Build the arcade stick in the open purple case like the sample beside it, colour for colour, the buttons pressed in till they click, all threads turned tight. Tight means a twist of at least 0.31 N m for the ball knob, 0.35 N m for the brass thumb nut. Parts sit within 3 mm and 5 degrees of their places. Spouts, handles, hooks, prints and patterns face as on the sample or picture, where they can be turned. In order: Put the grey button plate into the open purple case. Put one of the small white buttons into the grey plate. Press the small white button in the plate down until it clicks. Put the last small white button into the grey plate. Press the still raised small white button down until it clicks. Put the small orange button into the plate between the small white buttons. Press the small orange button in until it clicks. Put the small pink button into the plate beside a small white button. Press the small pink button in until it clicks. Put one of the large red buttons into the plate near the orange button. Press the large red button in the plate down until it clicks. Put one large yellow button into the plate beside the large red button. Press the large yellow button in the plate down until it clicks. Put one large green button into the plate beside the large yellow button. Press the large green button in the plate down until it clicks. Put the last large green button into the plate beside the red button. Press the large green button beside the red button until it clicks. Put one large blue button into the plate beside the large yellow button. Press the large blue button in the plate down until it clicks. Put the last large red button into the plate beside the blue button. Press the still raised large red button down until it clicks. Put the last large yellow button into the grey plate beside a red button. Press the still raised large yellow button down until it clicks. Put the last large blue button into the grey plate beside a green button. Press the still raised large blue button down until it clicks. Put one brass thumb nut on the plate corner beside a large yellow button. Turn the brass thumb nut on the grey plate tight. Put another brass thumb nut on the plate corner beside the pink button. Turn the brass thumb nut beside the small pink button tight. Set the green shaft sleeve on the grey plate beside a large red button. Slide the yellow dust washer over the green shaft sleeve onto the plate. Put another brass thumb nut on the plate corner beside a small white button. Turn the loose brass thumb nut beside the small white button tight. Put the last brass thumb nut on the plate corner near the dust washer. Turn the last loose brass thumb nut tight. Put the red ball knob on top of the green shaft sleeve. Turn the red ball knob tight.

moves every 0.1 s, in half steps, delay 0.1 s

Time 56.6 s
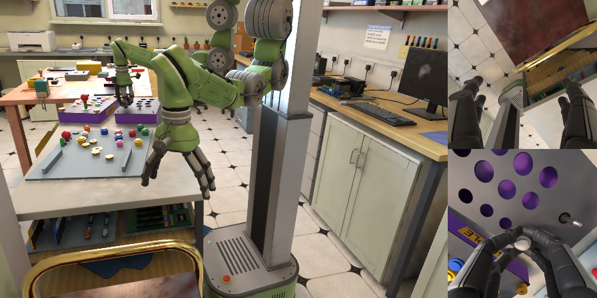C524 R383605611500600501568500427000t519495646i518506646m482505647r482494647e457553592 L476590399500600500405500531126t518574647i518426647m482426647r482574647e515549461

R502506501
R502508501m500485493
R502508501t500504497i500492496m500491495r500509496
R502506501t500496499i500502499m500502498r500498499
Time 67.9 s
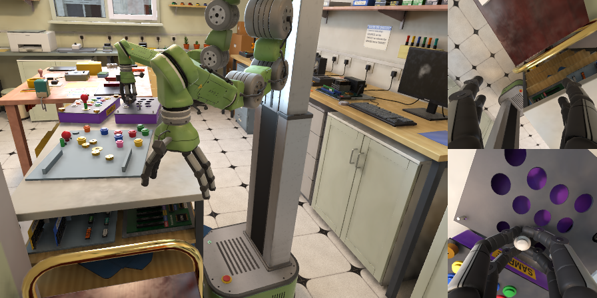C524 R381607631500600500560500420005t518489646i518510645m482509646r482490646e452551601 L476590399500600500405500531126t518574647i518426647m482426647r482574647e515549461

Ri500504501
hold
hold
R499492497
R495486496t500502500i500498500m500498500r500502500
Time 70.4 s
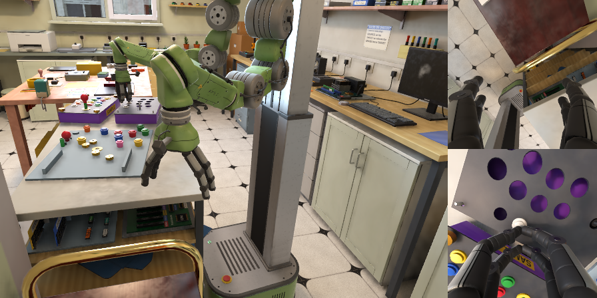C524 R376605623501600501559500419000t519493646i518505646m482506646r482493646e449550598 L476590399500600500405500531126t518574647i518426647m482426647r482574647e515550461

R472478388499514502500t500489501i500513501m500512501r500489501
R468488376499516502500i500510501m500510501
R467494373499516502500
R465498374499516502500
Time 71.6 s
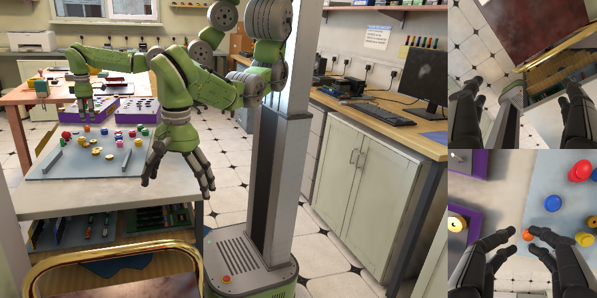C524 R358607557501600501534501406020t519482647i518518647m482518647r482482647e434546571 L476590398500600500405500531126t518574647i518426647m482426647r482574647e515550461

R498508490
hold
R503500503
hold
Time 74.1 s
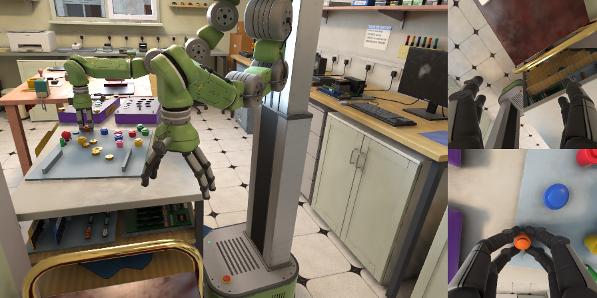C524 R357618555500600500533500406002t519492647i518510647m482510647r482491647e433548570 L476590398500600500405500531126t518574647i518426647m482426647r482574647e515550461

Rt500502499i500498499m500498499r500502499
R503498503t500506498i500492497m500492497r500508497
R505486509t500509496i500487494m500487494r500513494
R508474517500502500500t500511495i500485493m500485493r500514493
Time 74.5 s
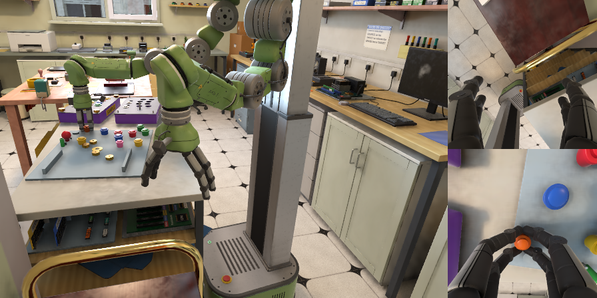C524 R357617555500600500533500406000t519495647i518507647m482507647r482494646e433548570 L476590398500600500405500531126t518574647i518426647m482426647r482574647e515550461

R515464535500504500500
R524462556500504500500r500513494
R532456579500506500500
R538454595500508500500
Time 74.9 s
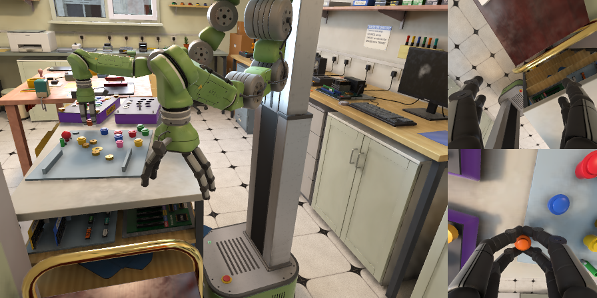C524 R359611561500600500531500405000t519496646i518507646m482506646r482495646e436550573 L476590398500600500405500531126t518574647i518426647m482426647r482574647e515550461

R544458606501510498500
R545468608501510498500
R545480613501510498500
R544492615501510498500
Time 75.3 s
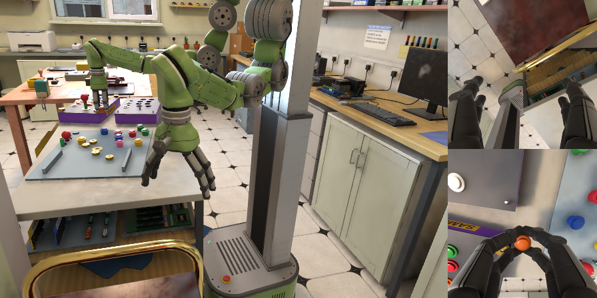C524 R367603582499600500525500403000t519496646i518507646m482506646r482495646e444552582 L476590398500600500405500531126t518574647i518426647m482426647r482574647e515550461

R546498616501512498500
R545500613501510498500
R543500603501510498500
R537504587501508498500
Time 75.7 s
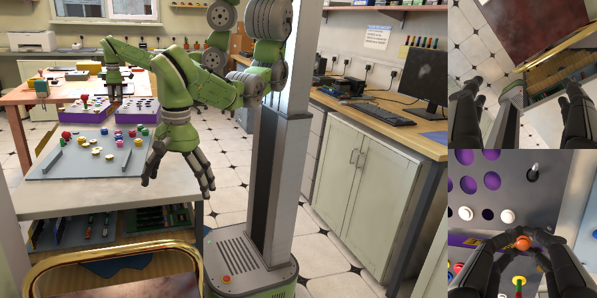C524 R376602605500600500518500402000t519496646i518507646m482506646r482495646e451553591 L476590398500600500405500531126t518574647i518426647m482426647r482574647e515550461

R526510566502506501500e514500523
R520514545502504501500
R511512524
R506510507
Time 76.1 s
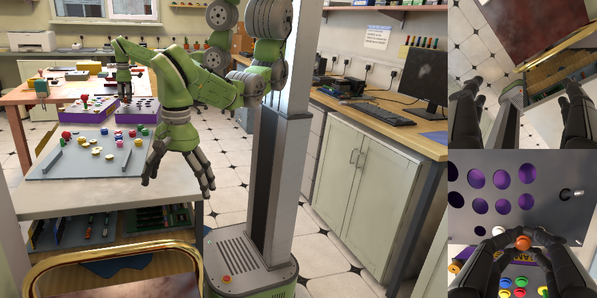C524 R381604620499600500513500401000t519496646i518507646m482506646r482495646e454554596 L476590399500600500405500531126t518574647i518426647m482426647r482574647e515549461

hold
hold
hold
hold
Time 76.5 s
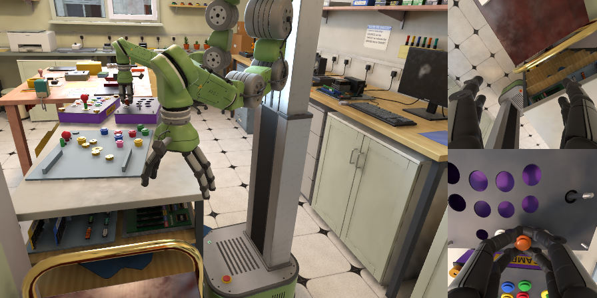C524 R382605621500600500513500401000t519496646i518507646m482506646r482495646e455554597 L476590399500600500405500531126t518574647i518426647m482426647r482574647e515550461

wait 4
R502502501
R502506501
R502508501i500486494m500487494
R502508501t500504497i500491496m500492496r500507496
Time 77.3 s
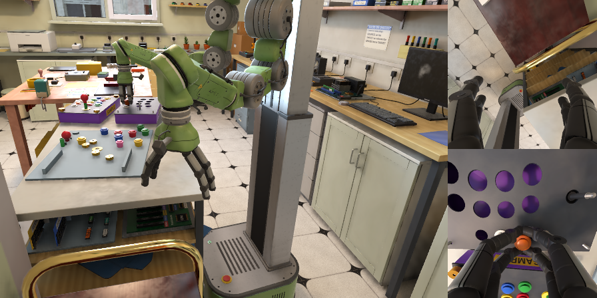C524 R382606621500600500513500401000t519496646i518507646m482506646r482495646e455555597 L476590398500600500405500531126t518574647i518426647m482426647r482574647e515550461

R503506499t500496499i500501499m500502499r500498499
Rt500490500i500508500m500509500r500491500
Rt500491501i500509501r500491501
Rt500493501i500508501
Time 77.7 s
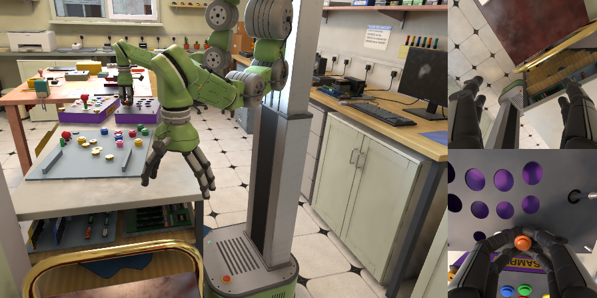C524 R382607621500600500513500401005t519489646i518510646m482510646r482490646e455555597 L476590399500600500405500531126t518574647i518426647m482426647r482574647e515550461

hold
hold
Rr500499500
R500498500m500501500
R498492499
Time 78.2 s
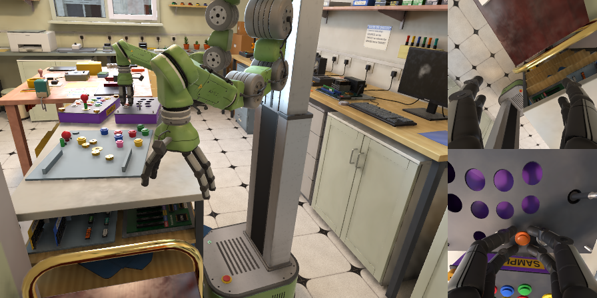C524 R382607620500600500513500401015t519485647i518516647m482515646r482485647e455555597 L476590399500600500405500531126t518574647i518426647m482426647r482574647e515550461

R494488499t500504500i500497500m500498500r500503500
R487486499t500506500i500494500m500496500r500505500
R484490497
R484492497t500506500i500494500m500496500r500505500
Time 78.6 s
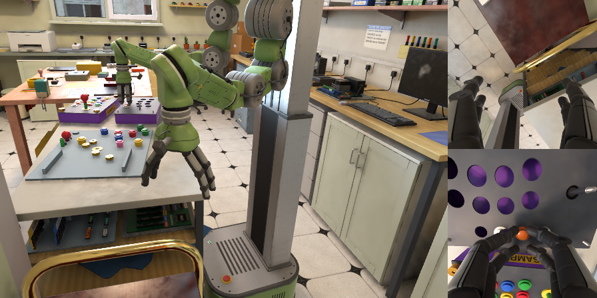C524 R380605620500600500513500401008t519489647i518512647m482513646r482488647e453554597 L476590398500600500405500531126t518574647i518426647m482426647r482574647e515550461

R488496497t500506500i500494500m500496500r500505500
R496500498i500494500m500496500r500505500
R500506500m500495500r500505500
R502514501m500495500
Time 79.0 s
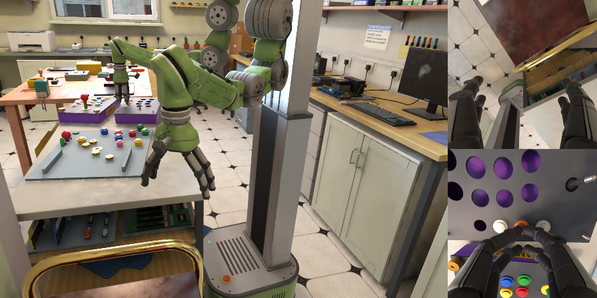C524 R377605620500600500513500401000t519494647i518508648m482509646r482493647e451553597 L476590398500600500405500531126t518574647i518426647m482426647r482574647e515550461

R504526502t500503498i500496498m500499499r500502499
R504534502t500507497i500490496m500494497r500507496
R504540502t500510496i500485494m500489495r500512494
R502544501t499512495i500483493m500487494r500514493
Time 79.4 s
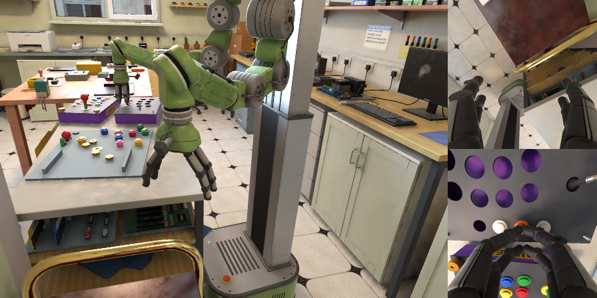C524 R377605620499600501513501401000t519494647i518508647m482507646r482495646e450553597 L477590398500600500405500531126t518574647i518426647m482426647r482574647e515549461

R501550503
hold
hold
hold
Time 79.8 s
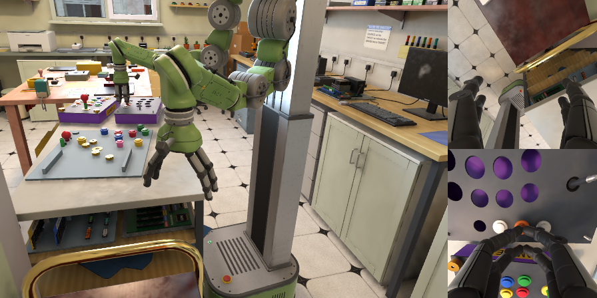C524 R377605620499600501512501401000t519494646i518508646m482507646r482495646e449553597 L478590398499600500405499531126t518574647i518426647m482426647r482574647e515550461

R502534501
R504516495r500512494
R509498473498498499500t500505497i500489495m500494496r500506496
R517482444497496501500t500495499i500503499m500504499r500495499
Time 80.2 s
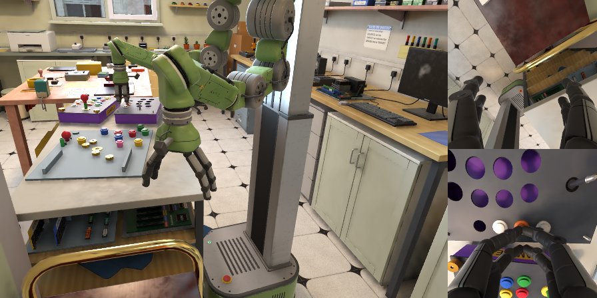C524 R378605619501600501513501401000t518494647i518505646m482507646r482495646e450553597 L476590399500600500405500531126t518574647i518426647m482426647r482574647e515550461

R526478409499494502500t500489500i500512501m500511501r500488501
R534480386499494502500t500489500i500512501r500487501
R538490371499494502500t500492501
R537496368498492499500
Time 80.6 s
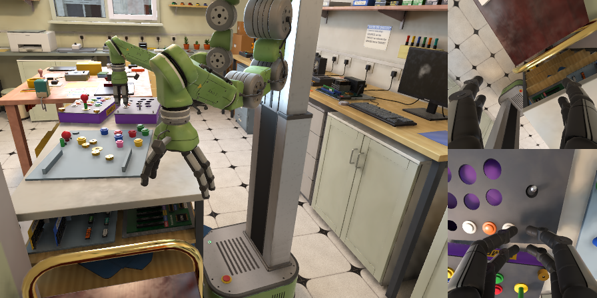C524 R383602596500600501517501401017t518483646i518516647m482516647r482484646e458556587 L476590398500600500405500531126t518574647i518426647m482426647r482574647e515549461

R534504369498492499500m500502500
R531508372498492499500
R533510373498492499500
R534508371498492499500
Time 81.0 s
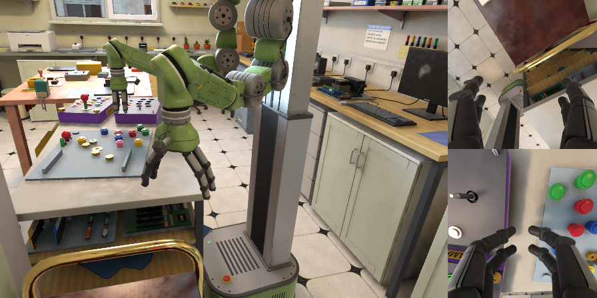C524 R389603573500600501522501402020t518482647i518518647m482518647r482482646e464559580 L476590398500600500405500531126t518574647i518426647m482426647r482574647e515549461

R534508369498492499500
R534510369498492499500
R534510371498492499500
R532510374498492499500
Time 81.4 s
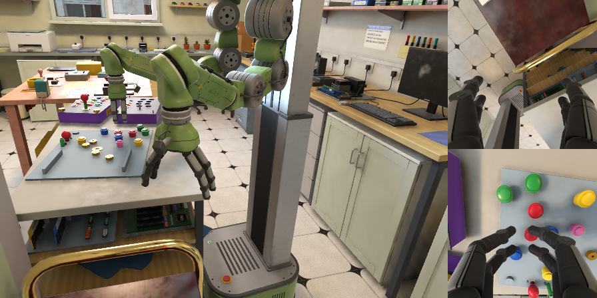C524 R396605546500600501528501404020t518482647i518518647m482518647r482482646e467561572 L476590398500600500405500531126t518574647i518426647m482426647r482574647e515549461

R529508386497494501500
R527508403497494501500
R520508424
R515508444498496499500
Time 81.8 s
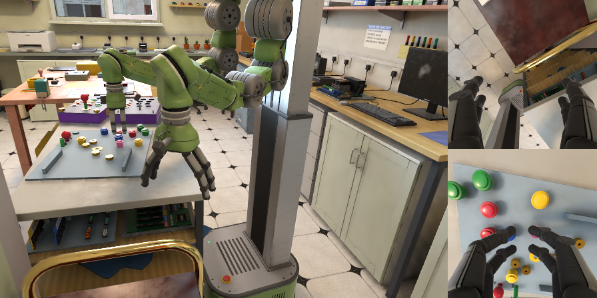C524 R402607523500600501532501405020t518482647i518518647m482518647r482482646e466562563 L476590398500600500405500531126t518574647i518426647m482426647r482574647e515549461

R509508469
R504506491
R502504501
hold
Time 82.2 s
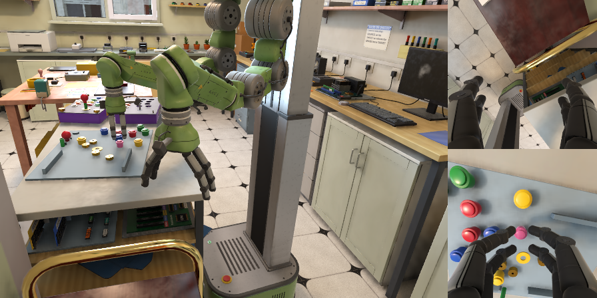C524 R404609517500600501533500406020t518482647i518518647m482518647r482482646e466563560 L476590398500600500405500531126t518574647i518426647m482426647r482574647e515549461

hold
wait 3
R500500504
hold
hold
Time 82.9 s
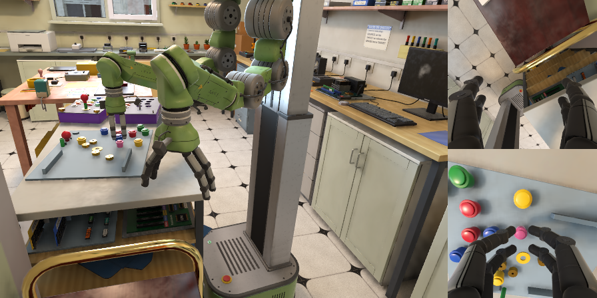C524 R404609517500600500533500406020t518482647i518518647m482518647r482482646e466563560 L476590398500600500405500531126t518574647i518426647m482426647r482574647e515549461

hold
R501508503
R500516504
R500526504
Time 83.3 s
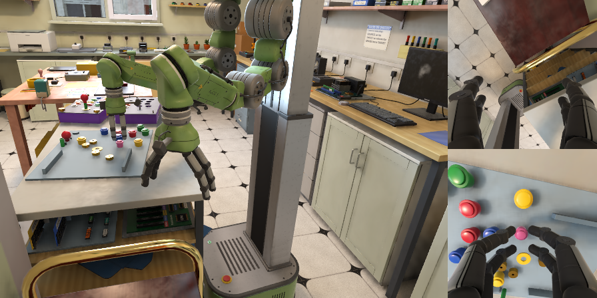C524 R403611518500600500533500406020t518482647i518518647m482518647r482482646e466564560 L476590398500600500405500531126t518574647i518426647m482426647r482574647e515550461

R501530503
R501528503
R501520503t500503500i500497500m500497500r500502500
R501514503t500505500i500495500m500495500r500505500
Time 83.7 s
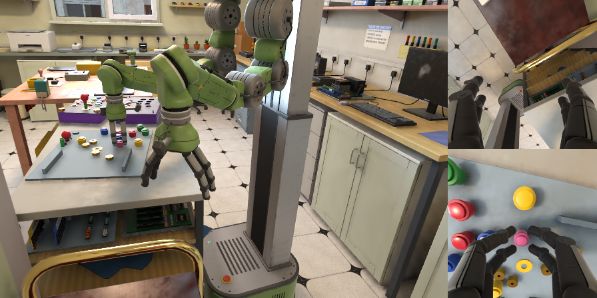C524 R403616518500600500533500406020t518482647i518518647m482518647r482482646e466566560 L476590398500600500405500531126t518574647i518426647m482426647r482574647e515550461

R501508503t500505500i500495500m500495500
Rt500505500i500494500m500495500r500505500
Rt500505500i500494500m500495500r500505500
R501500503t500505500i500494500m500495500r500505500
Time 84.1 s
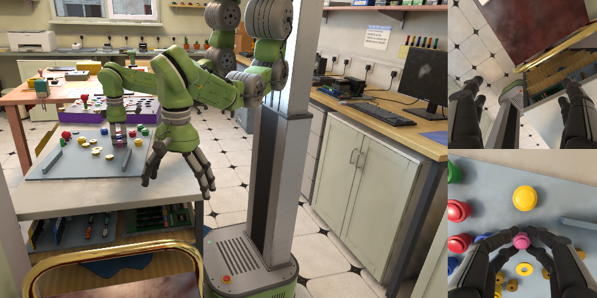C524 R403617518500600500533500406008t518488647i518512647m482513647r482487646e466567561 L476590398500600500405500531126t518574647i518426647m482426647r482574647e515550461

Rt500505500i500494500m500495500r500505500
Rt500505500i500495500m500495500r500505500
Rm500495500r500505500
R501496503t500502499i500497498m500498499r500502499
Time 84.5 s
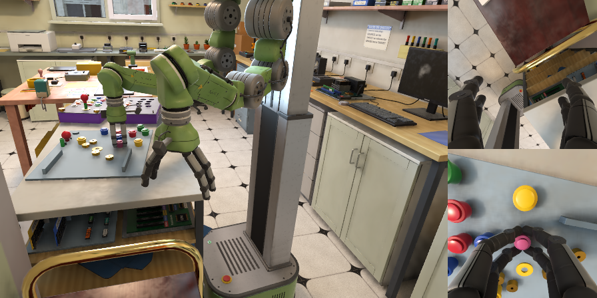C524 R403618518500600500533500406000t518493647i518507648m482508647r482492647e466567561 L476590398500600500405500531126t518574647i518426647m482426647r482574647e515550461

R501482509t500506497i500490496m500492497r500507497
R498468519t500510495i500485493m500487494r500512494
R495460541500502500500t500511495i500484493m500485493r500514494
R491460568500504500500
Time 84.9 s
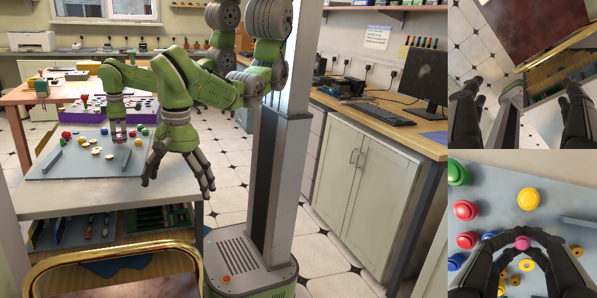C524 R403613520500600500533500406000t519494647i518505647m482505646r482494646e466566561 L476590398500600500405500531126t518574647i518426647m482426647r482574647e515549461

R483466600500506500500
R478476621500506500500
R477484634500506500500
R478488638503506499500
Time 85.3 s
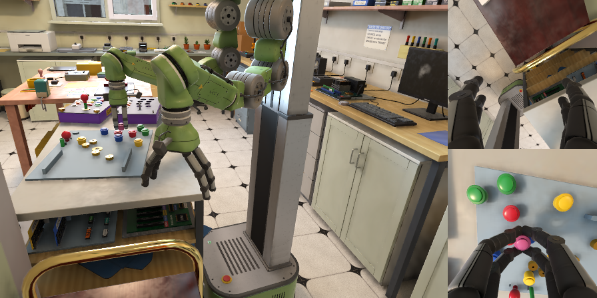C524 R399607541500600499529499404000t519494647i518505647m482505646r482494646e468564569 L476590398500600500405500531126t518574647i518426647m482426647r482574647e515549461

R477488640503506499500
R475488639503508499500
R477488640502508501500
R476488638502506501500
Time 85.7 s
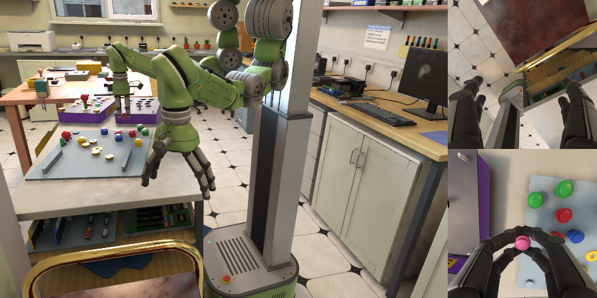C524 R394605569500600500524500403000t519494647i518505647m482505646r482494646e468563577 L476590398500600500405500531126t518574647i518426647m482426647r482574647e515549461

R477490640502506501500
R475488639502506501500
R477490640502508501500
R478492638502508501500
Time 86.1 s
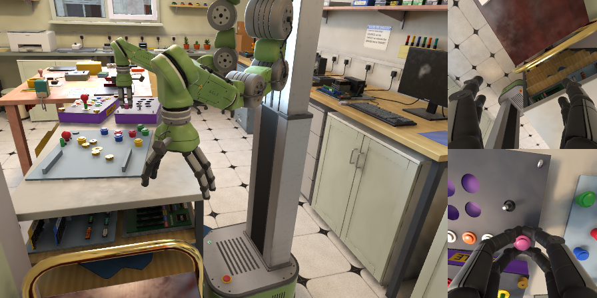C524 R388603597500600499520499402000t519494647i518505647m482505646r482494646e463560586 L476590398500600500405500531126t518574647i518426647m482426647r482574647e515550461

R478494638502506501500
R477496636502506501500
R478500621502506501500
R481502605502506501500
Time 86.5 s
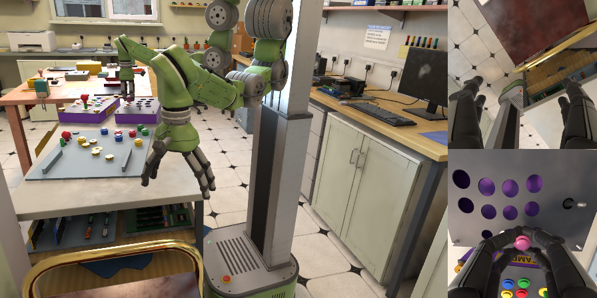C524 R384602625500600499515499401000t519494647i518505647m482505646r482494646e455556597 L476590398500600500405500531126t518574647i518426647m482426647r482574647e515550461

R487506581502504501500
R491512557
R496514529502502501500
R499510508
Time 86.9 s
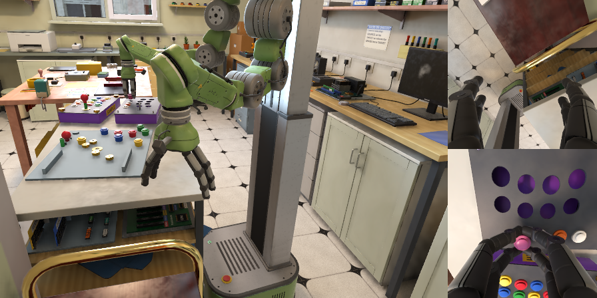C524 R381604640501600499513499401000t519494647i518505647m482505646r482494646e449553606 L476590399500600500405500531126t518574647i518426647m482426647r482574647e515550461

hold
hold
hold
hold
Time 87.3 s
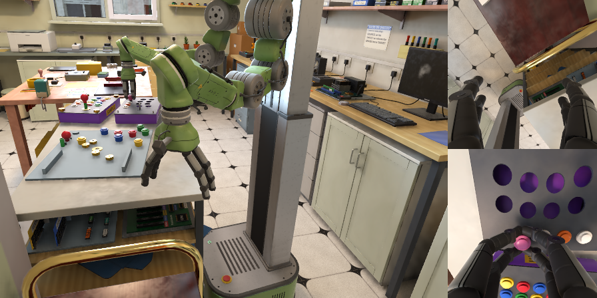C524 R380605641500600500512500401000t519494647i518505647m482505646r482494646e449553607 L476590399500600500405500531126t518574647i518426647m482426647r482574647e515550461

hold
hold
R503498499
R503498497
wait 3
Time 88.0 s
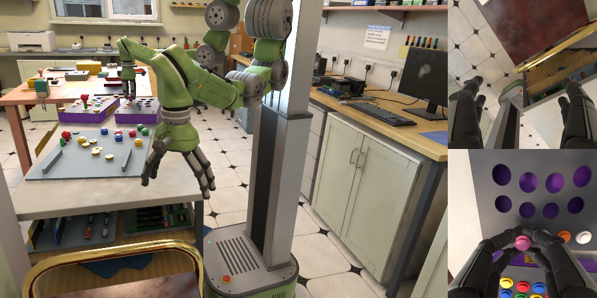C524 R380605640500600500512500401000t519494647i518505647m482505646r482494646e449553607 L476590399500600500405500531126t518574647i518426647m482426647r482574647e515550461

R503500499
hold
R503504499
R503508499m500487494
R503508499t500506497i500491495m500492496r500507496
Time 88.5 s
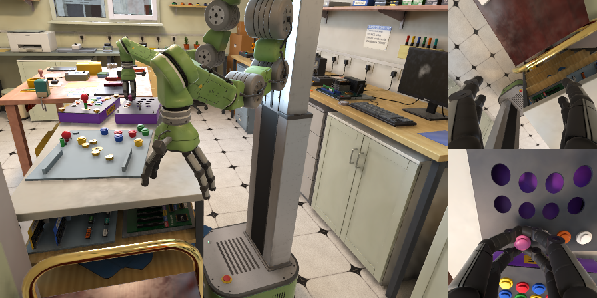C524 R381606640500600500512500401000t519494647i518505647m482505646r482494646e449554606 L476590399500600500405500531126t518574647i518426647m482426647r482574647e515550461

R503506499t500497499i500502498m500502499r500498499
Rt500491500i500509499m500509500r500491500
Rt500491500i500510500m500510500r500491501
R502498501i500508501
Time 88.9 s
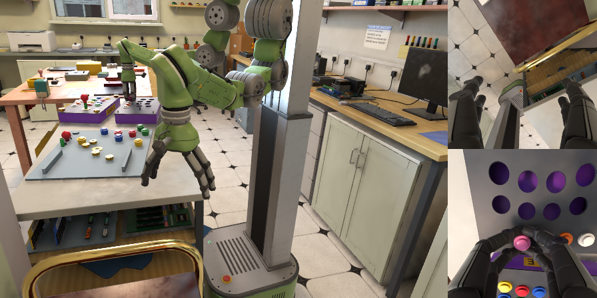C524 R381607640500600500512500401004t519489646i518509646m482509646r482490646e449554606 L476590399500600500405500531126t518574647i518426647m482426647r482574647e515550461

hold
hold
hold
R498492499
R494486498t500503500i500497500m500498500r500503500
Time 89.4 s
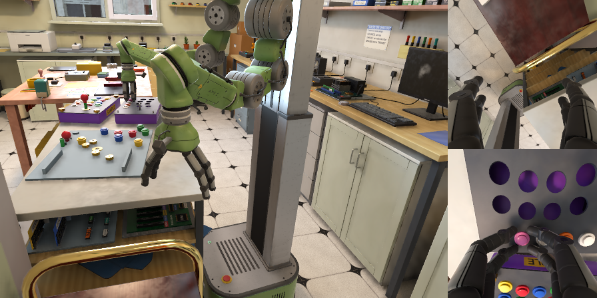C524 R380607640500600500512500401015t519485647i518515647m482516646r482485647e449554606 L476590399500600500405500531126t518574647i518426647m482426647r482574647e515550461

R488484497t500505500i500495500m500496500r500505500
R482488497r500506500
R484494497t500505500i500495500m500496500r500506500
R487496499t500505500i500495500m500496500r500506500
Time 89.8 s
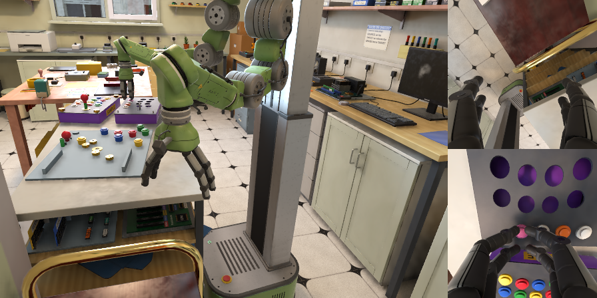C524 R377605640500600500512500401005t519490647i518511647m482512646r482490647e446552607 L476590399500600500405500531126t518574647i518426647m482426647r482574647e515550461

R496502500t500505500i500495500m500496500r500506500
R500504500t500504500i500495500m500496500
R503512499t500503500m500495500
R503524499m500495500
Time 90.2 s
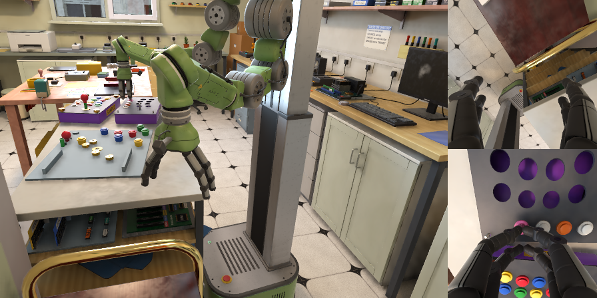C524 R376605640500600500512500401000t519493647i518508647m482509647r482495647e445551607 L476590398500600500405500531126t518574647i518426647m482426647r482574647e515549461

R503532499t500504498i500494497m500496498r500506497
R504540500t500508496i500489495m500491495r500511494
R504546500t500511495i500484493m500487493r500516492
R504550500
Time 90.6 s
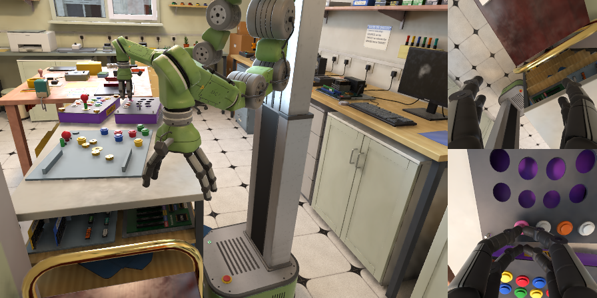C524 R376605640500600501512501401000t519493646i518508646m482507646r482496646e445551607 L477590398500600500405500531126t518574647i518426647m482426647r482574647e515550461

Rr500514493
hold
hold
R504532500
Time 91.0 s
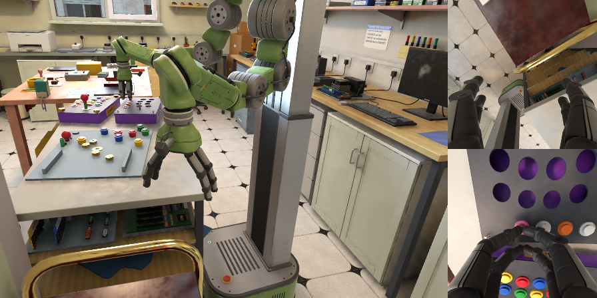C524 R376605640500600502512502401000t519493646i518508646m482507646r482496646e444551607 L477590398500600500405500531126t518574647i518426647m482426647r482574647e515550461

R504516495i500484494
R513498475497496501500t500505497i500491496m500494496r500506496
R520484448497494501500t500493499i500506500m500506499r500492499
R533480414497492501500t500486500i500516501m500514500r500483500
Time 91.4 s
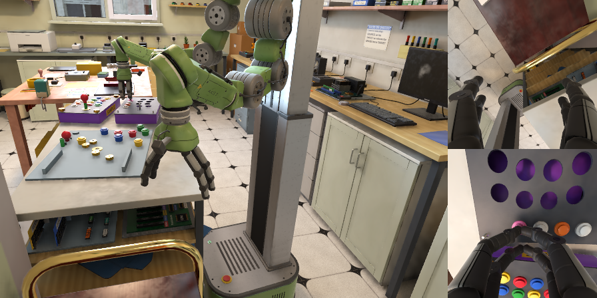C524 R377605637501600501514501401000t519493646i518505646m482507646r482496646e446552606 L476590399500600500405500531126t518574647i518426647m482426647r482574647e515550461

R542480392499490502500t500485501i500516501m500514501r500483501
R548492379499490502500t500490501
R544498377500490500500
R542504377498488499500
